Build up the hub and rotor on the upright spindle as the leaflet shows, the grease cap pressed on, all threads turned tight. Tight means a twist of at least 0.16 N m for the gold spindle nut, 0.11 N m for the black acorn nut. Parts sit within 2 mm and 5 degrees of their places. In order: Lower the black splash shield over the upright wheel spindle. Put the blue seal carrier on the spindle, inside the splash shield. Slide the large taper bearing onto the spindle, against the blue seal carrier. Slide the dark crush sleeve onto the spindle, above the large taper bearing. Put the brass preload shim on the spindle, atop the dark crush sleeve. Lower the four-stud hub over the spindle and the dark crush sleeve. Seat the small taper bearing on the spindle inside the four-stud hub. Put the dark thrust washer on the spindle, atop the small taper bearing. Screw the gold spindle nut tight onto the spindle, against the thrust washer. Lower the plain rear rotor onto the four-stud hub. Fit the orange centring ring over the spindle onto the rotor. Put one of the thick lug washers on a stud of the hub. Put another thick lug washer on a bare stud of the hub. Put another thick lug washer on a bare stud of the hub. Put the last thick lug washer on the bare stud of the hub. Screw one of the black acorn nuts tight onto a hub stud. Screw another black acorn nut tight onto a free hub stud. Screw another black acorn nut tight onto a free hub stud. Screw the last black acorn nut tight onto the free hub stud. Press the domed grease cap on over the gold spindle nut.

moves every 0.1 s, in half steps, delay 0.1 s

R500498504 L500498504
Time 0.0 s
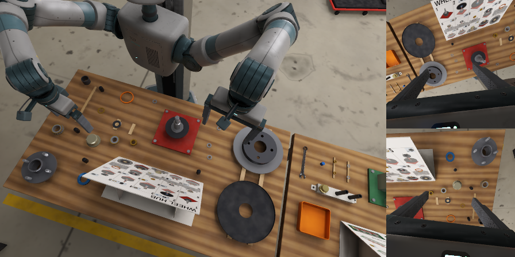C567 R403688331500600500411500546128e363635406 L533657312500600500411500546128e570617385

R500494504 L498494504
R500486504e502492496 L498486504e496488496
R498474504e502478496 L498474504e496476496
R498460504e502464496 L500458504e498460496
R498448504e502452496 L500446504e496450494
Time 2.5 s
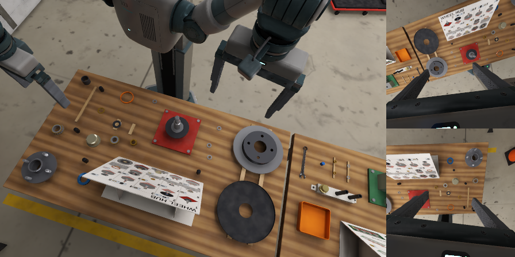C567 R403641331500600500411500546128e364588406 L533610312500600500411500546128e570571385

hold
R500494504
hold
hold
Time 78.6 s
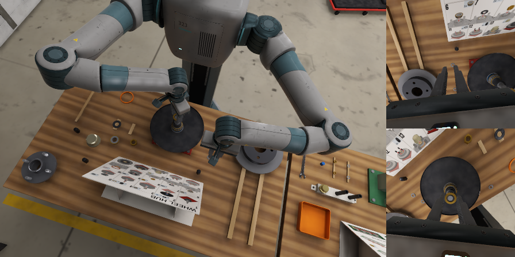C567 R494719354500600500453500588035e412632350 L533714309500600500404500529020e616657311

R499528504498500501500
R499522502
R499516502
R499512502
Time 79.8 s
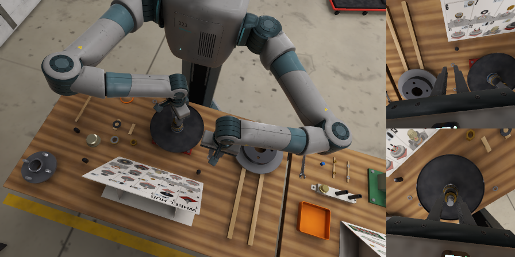C567 R495728354500600499453500588035e413639349 L533714309500600500404500529020e616657311

hold
hold
hold
hold
R499498504500500500511
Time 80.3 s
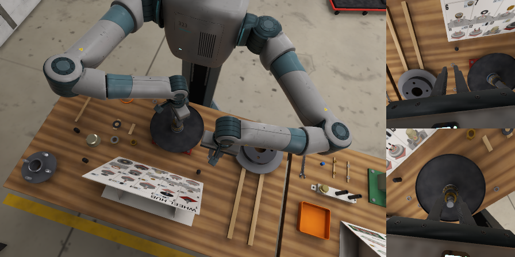C567 R495730354500600499453501588035e414640348 L533714308500600500404500529020e616657311

hold
R499498502
hold
R498488501
R499466502
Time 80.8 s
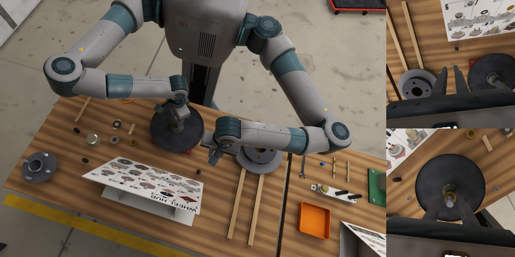C567 R495730354499600499453500588046e414639348 L533714309500600500404500529020e616657311

R499440502
R499414502
R479408498
R444416488502502499500e433444547
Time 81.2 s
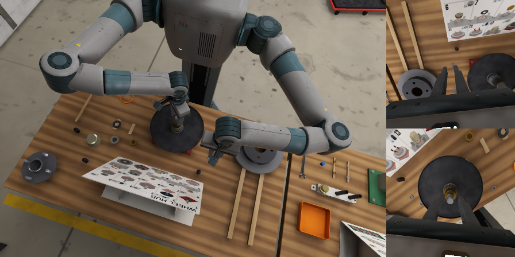C567 R495722354499600499453501588046e413634349 L533714308500600500404500529020e616657311

R405442476502506499500e399468566
R375468467500514500500e378490581
R359494463500518500490e372512589
R353508463500522500500e376518596
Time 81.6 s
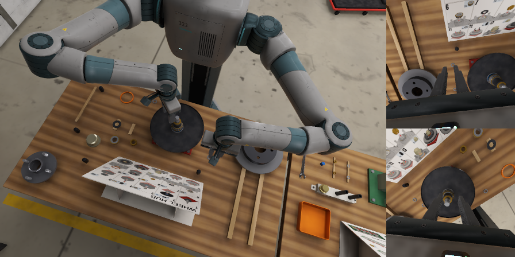C567 R483712350500600500455500589046e401628358 L533714309500600500404500529020e616657311

R352516461500522500500
R352520461500522500500
R352524461499522502500
R352526461499522502500
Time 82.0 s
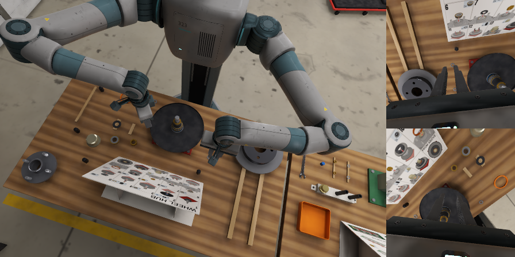C567 R461714344501600500466500594036e382631373 L532714309500600500404500529020e616657311

R353526463499524502500e432526585
R352526461500524500500
R352524461500524500500
R352526461501522502500
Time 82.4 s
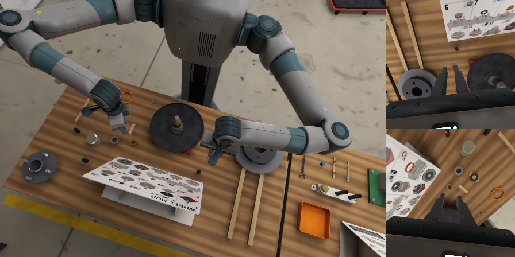C567 R435718337501600500479500598036e368637391 L532714309500600500404500529020e616657311

R352524461499522502500
R352524461499522502500e471522550
R352524461499522502500e477518542
R354524460499522502500e484518530
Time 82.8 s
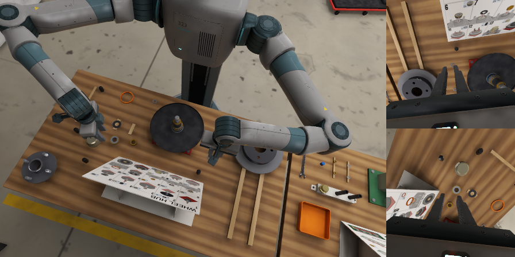C567 R414722331501600500490500599036e363640398 L532714309500600500404500529020e616657311

R354524460499524502500e489518520
R354524460498524501500e492518515
R354526460498524501500
R354524460499522502500
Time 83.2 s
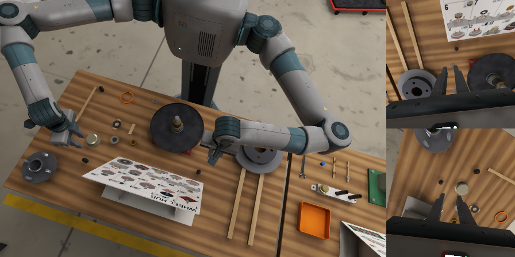C567 R391726325500600500502500600036e361643403 L532714309500600500404500529020e616657311

R354524459499522502500
R354522459499522502500
R356524458499522502500
R356524458499522502500
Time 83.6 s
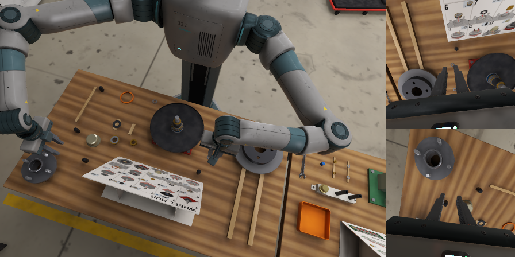C567 R365731318501600500516500599036e362647401 L532714309500600500404500529020e616657311

R361524461499522502500
R369520462499524502500
R388518467499524502500
R408514473499522502500
